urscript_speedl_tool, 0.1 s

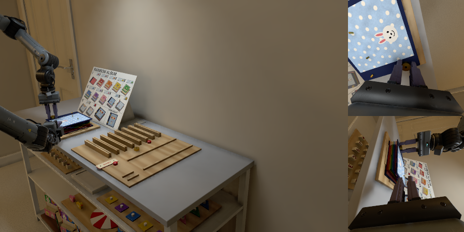R -536 472 1195, -9 5 99, -6 -100 5, 13. L -638 486 1372, 1 100 0, -97 1 -25, 23. Base. Camera 555, 0 34 94, 100 1 0

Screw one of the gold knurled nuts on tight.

speedl(in_tool([0.000, 0.000, 0.000, 0.00, 0.00, 0.00]), a=5) # right
rq_move(219) # right
speedl(in_tool([0.000, 0.000, 0.000, 0.00, 0.00, 0.00]), a=5) # left
rq_move(206) # left
set_base([0.000, 0.000, 0.00])
